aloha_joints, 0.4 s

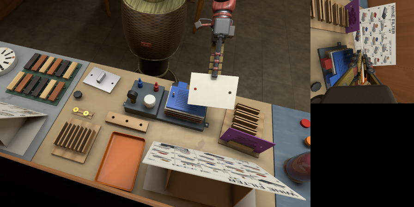R joints -52 2 39 113 65 -39 -110, 501 346 249, 79 10 -60, 61 -7 79, 3. Torso joints 279. Base. Camera 983 227 785, -49 -10 -87, -23 97 2
[-0.903, 0.038, 0.688, 1.979, 1.126, -0.672, -1.912, 0.02, 0.279, 0.000, 0.000, 0.000]

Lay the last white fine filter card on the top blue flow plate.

[-1.012, 0.170, 0.826, 1.931, 1.132, -1.105, -1.783, 0.00, 0.279, 0.000, 0.000, 0.000]
